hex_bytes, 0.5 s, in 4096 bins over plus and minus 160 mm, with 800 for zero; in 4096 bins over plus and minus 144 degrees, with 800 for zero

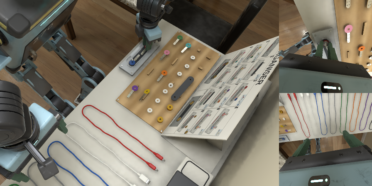R -188 541 141, 1 100 1, -53 1 -85, 110. L 47 788 617, -1 100 0, 41 0 -91, 16. Base. Camera 813, 2 89 46, 100 -2 0

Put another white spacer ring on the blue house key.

8008008008008008000007FC8007007FF802800B83800800800
